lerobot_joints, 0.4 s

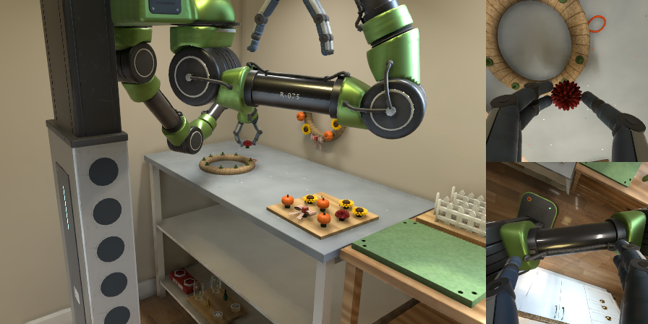R joints 60 79 129 -1 112 0, 173 -374 1350, 0 1 -100, 48 -88 -1, 126, tips 0 -75 146, 12 74 147, -12 74 147. L joints 25 36 85 29 -90 141, 661 427 922, 0 -1 -100, 92 -39 0, 39, tips 0 29 145, 12 -27 147, -12 -28 147. Torso joints 546. Base. Camera -362 -985 1371, 55 78 -30, 82 -58 1
{"right_j1.pos": 60.3, "right_j2.pos": 78.8, "right_j3.pos": 128.9, "right_j4.pos": -0.9, "right_j5.pos": 111.7, "right_j6.pos": 0.4, "right_grip.pos": 100, "right_thumb_x.pos": 0.0, "right_thumb_y.pos": -74.9, "right_thumb_z.pos": 145.6, "right_index_x.pos": 11.5, "right_index_y.pos": 73.6, "right_index_z.pos": 146.7, "right_middle_x.pos": -11.5, "right_middle_y.pos": 73.6, "right_middle_z.pos": 146.7, "left_j1.pos": 24.7, "left_j2.pos": 35.7, "left_j3.pos": 84.7, "left_j4.pos": 28.6, "left_j5.pos": -90.5, "left_j6.pos": 140.7, "left_grip.pos": 31, "left_thumb_x.pos": 0.0, "left_thumb_y.pos": 28.9, "left_thumb_z.pos": 145.2, "left_index_x.pos": 11.5, "left_index_y.pos": -27.4, "left_index_z.pos": 146.6, "left_middle_x.pos": -11.5, "left_middle_y.pos": -27.5, "left_middle_z.pos": 146.6, "t1.pos": 546.4, "forward.pos": 0.0, "left.pos": 0.0, "turn_left.pos": 0.0}

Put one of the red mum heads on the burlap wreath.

{"right_j1.pos": 60.2, "right_j2.pos": 78.9, "right_j3.pos": 128.9, "right_j4.pos": -0.9, "right_j5.pos": 111.7, "right_j6.pos": 0.5, "right_grip.pos": 100, "right_thumb_x.pos": 0.0, "right_thumb_y.pos": -74.8, "right_thumb_z.pos": 145.6, "right_index_x.pos": 11.5, "right_index_y.pos": 73.6, "right_index_z.pos": 146.8, "right_middle_x.pos": -11.5, "right_middle_y.pos": 73.6, "right_middle_z.pos": 146.8, "left_j1.pos": 34.4, "left_j2.pos": 43.5, "left_j3.pos": 70.4, "left_j4.pos": 30.4, "left_j5.pos": -86.5, "left_j6.pos": 134.2, "left_grip.pos": 29, "left_thumb_x.pos": 0.0, "left_thumb_y.pos": 27.4, "left_thumb_z.pos": 144.7, "left_index_x.pos": 11.5, "left_index_y.pos": -26.1, "left_index_z.pos": 146.0, "left_middle_x.pos": -11.5, "left_middle_y.pos": -26.1, "left_middle_z.pos": 146.0, "t1.pos": 546.4, "forward.pos": 0.0, "left.pos": -0.1, "turn_left.pos": 0.0}
